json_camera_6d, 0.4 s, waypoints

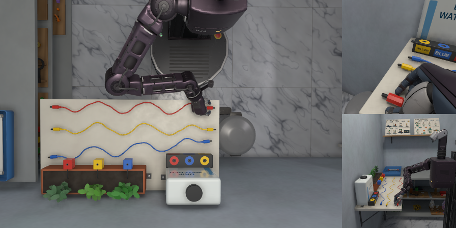R 165 -28 1198, 53 -1 85, -1 100 2, 14, tips 13 21 105, 13 58 106, 5 36 62, -8 34 55, -18 32 50. Base. Camera 1207, 2 2 -100
{"arm": {"position": [0.165, -0.028, 1.198], "rotation": [0.851, 0.018, -0.525, -0.010, 1.000, 0.018], "gripper": 0.014, "thumb": [0.013, 0.021, 0.105], "index": [0.013, 0.058, 0.106], "middle": [0.005, 0.036, 0.062], "ring": [-0.008, 0.034, 0.055], "little": [-0.018, 0.032, 0.050]}, "base": [0.000, 0.000, 0.000]}

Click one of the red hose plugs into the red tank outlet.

{"arm": {"position": [0.166, -0.028, 1.199], "rotation": [0.851, 0.018, -0.525, -0.010, 1.000, 0.019], "gripper": 0.002, "thumb": [0.013, 0.028, 0.105], "index": [0.013, 0.048, 0.106], "middle": [0.005, 0.036, 0.062], "ring": [-0.008, 0.034, 0.055], "little": [-0.018, 0.032, 0.050]}, "base": [0.000, 0.000, 0.000]}
